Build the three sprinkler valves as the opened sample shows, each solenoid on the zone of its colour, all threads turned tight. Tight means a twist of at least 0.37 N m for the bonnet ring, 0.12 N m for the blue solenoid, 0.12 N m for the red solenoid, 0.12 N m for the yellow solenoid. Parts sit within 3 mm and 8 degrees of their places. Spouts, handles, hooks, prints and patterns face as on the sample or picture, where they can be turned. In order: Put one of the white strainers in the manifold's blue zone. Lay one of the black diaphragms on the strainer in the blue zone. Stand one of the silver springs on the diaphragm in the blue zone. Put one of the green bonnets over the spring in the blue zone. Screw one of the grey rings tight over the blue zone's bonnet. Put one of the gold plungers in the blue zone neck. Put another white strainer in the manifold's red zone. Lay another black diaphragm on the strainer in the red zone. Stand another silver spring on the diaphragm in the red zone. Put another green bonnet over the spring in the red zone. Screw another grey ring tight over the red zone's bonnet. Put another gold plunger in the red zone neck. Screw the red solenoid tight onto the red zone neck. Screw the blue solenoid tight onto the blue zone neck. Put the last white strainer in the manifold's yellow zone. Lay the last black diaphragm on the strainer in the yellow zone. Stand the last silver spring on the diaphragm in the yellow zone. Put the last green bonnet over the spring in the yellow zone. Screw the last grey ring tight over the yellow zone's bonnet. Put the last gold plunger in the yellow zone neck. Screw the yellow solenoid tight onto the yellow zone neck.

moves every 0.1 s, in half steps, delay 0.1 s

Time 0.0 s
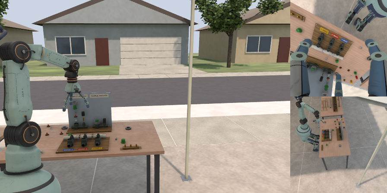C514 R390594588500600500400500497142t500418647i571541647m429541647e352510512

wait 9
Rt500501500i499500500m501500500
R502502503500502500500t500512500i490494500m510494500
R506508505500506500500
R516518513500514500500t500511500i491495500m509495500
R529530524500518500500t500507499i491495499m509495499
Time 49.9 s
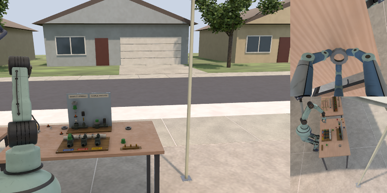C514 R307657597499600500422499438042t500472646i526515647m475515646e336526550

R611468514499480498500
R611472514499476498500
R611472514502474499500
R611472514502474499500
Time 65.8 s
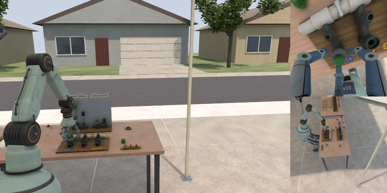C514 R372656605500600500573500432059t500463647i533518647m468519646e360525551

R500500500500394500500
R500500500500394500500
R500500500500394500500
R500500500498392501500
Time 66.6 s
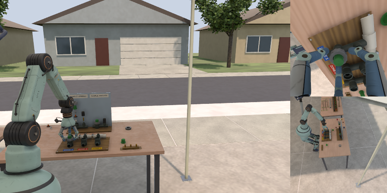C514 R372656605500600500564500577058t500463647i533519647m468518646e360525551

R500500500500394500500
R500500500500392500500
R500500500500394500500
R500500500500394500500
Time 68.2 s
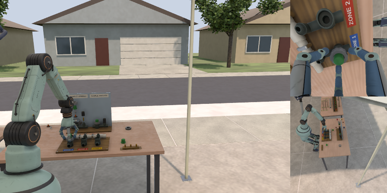C514 R372656605500600500444500417058t500463647i533519647m468518646e360525551

R500500500500462500500
R500500500500482500500
R500500500500494500500
hold
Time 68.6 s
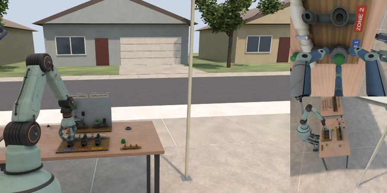C514 R372656605500600500459500409058t500463647i533519647m468518646e360525551

hold
R500500500500504500500t500505500i495497500m504498500
R500500500500506500500
R500500500500508500500t500505500i495497500m504498500
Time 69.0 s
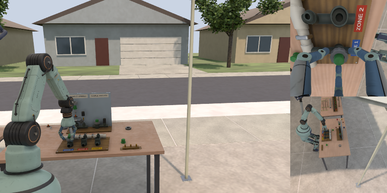C514 R372656605500600500457500410052t500467647i530517647m470517646e360525551

R500500500500512500500t500505500i495497500m504498500
R500500500500526500500t500505500i495497500m504498500
R500500500500540500500t500505500i499500500
R500502500500552500500t500500499m504498500
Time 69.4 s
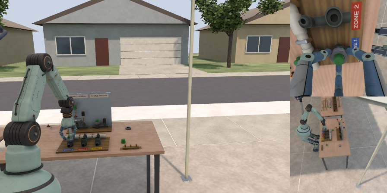C514 R372656605500600500444500417045t500470647i528515648m474515646e360525551

R500502500500562500500t500503499i494498498m502498499
R499500498500580500500t500508497i488494496m507495497
R499500498500596500500t500513496i483491494m512493495
R500500500500604500500t500514495i482491493m514492494
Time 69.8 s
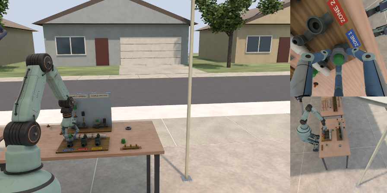C514 R372656605500600500410500457043t500470647i527514647m475514646e360525551

R500500500500604500500i484492494m514493495
R498500501500604500500
R498500501500608500500i484491494
R497500500500606500500
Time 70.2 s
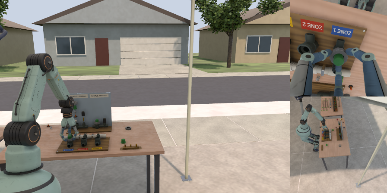C514 R373656605500600500410500544042t500471647i526514647m475514646e360525551

R497500500500604500500
R498500501500606500500
R498500501500608500500
R498500501502604499500
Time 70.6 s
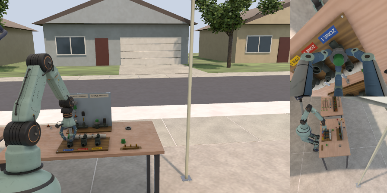C514 R373656605500600499469500595042t500471647i526514647m475514646e361525551

R498500501502604499500
R498500501500604500500
R498500501500606500500
R498500501500606500500
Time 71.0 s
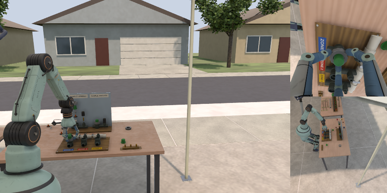C514 R373656605500600500536500593042t500471647i525514647m474514646e360525551

R498500501502606499500i486490494m515493494
R498500501502604499500
R498500501500604500500
R500500503501604502500
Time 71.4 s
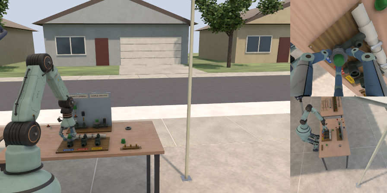C514 R372656605500600500592500538042t500472646i526514647m475515646e360525551

R500500503502604499500
R500500503500606500500
R500500503500606500500
R500500503500604500500
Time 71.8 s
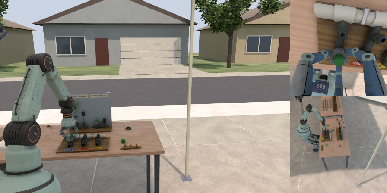C514 R372656605500600500592500461042t500472646i526514647m475515646e360525551

R500500503502602499500
R501500502502592499500
R500500500500580500500
R500500500500562500500
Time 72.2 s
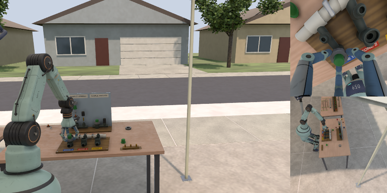C514 R372656605500600500536500407042t500472646i527514647m476515646e360525551

R500500500500544500500
R500500500500532500500
R500500500500522500500
R500500500500510500500
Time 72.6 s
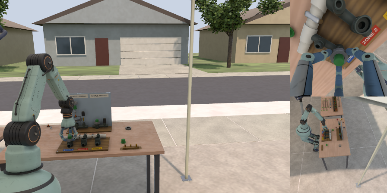C514 R372656605500600500511500401042t500472646i527514647m476515646e360525551

hold
hold
R500500500500496500500t500506498i492495497m507495497
R500500500500490500500t500501500i499500500m501500500
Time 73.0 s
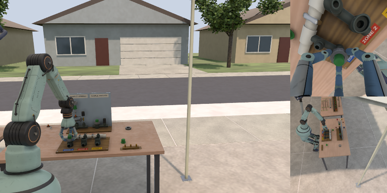C514 R372656605500600500510500401042t500472646i527514647m476515646e360525551

R500500500500476500500t500498500i502501500m498501500
R500500500500458500500t500496500i504501500m497503500
R500500500500430500500t500493500i506503500m494504500
R500500500500408500500t500493500m494504500
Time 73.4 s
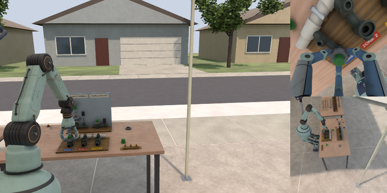C514 R372656605500600500534500406048t500469647i529516647m473516646e360525551

R500500500500396500500i502503499m496502500
R500500500500396500500t500498500m498500500
R500500500498394501500
R500500500498396501500
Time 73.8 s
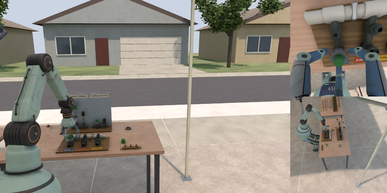C514 R372656605500600500594500465059t500463647i532519646m468519646e360525551

R500500500500394500500
R500500500501396502500
R500500500500394500500
R500500500500396500500
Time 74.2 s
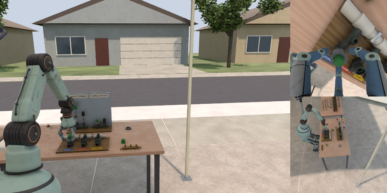C514 R372656605500600500594500534059t500463647i532519646m468519646e360525551

R500500500498396501500
R500500500498396501500
R500500500500396500500
R500500500500398500500
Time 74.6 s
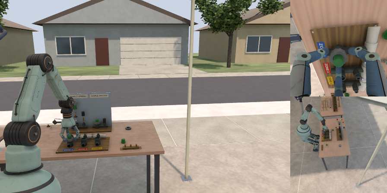C514 R372656605500600500532500595059t500463647i532519646m468519646e360525551

R500500500500396500500
R500500500500394500500
R500500500500394500500
R500500500500396500500
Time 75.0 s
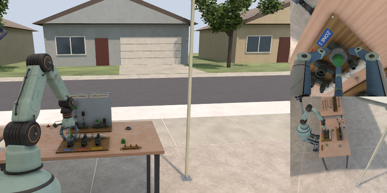C514 R372656605500600500456500590059t500463647i532519646m468519646e360525551

R500500500500394500500
R500500500500394500500
R500500500500394500500
R500500500500396500500
